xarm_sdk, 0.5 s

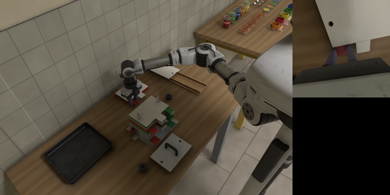R 789 191 14, 0 0 -100, 20 -98 0, 30. Base. Camera 52 582 856, 60 -39 -70, -60 -80 -7
arm.set_servo_cartesian([789.3, 191.3, 13.8, 179.9, 0.2, 11.6])
arm.set_gripper_position(228)
base.move(0.0, 0.0, 0.0)

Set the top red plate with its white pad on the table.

arm.set_servo_cartesian([788.8, 192.1, 11.8, 179.9, 0.3, 11.5])
arm.set_gripper_position(344)
